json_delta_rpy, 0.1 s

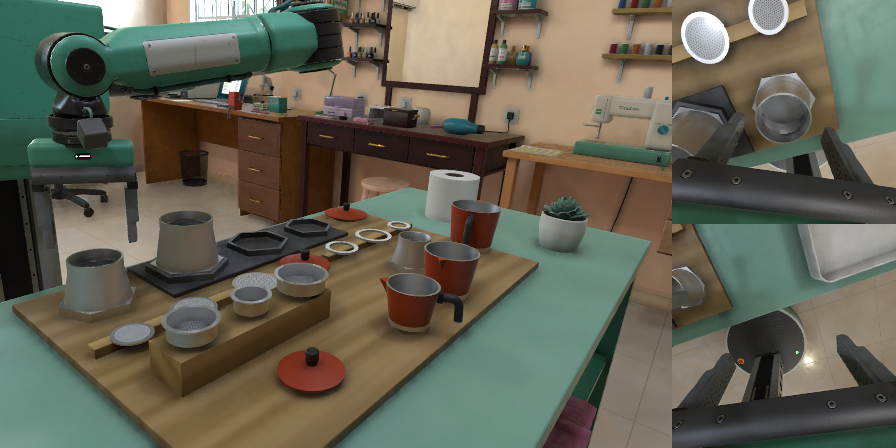R 380 -198 266, 1 0 -100, 0 -100 0, 110. L 464 22 115, 0 0 -100, -32 -95 0, 84. Base. Camera 1099 -144 337, -69 65 -31, 67 74 6

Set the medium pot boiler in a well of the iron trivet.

{"left": {"position": {"x": -0.1, "y": 0.4, "z": -7.8}}}
